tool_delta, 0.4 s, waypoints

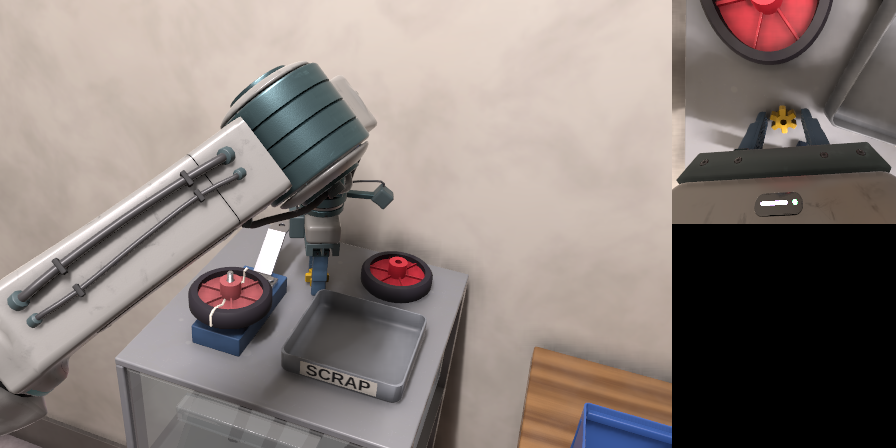R 9 579 818, 0 100 0, 10 0 -100, 46. Camera 1475, 3 51 86, 100 -7 0

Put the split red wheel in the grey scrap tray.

R500500483500500500500
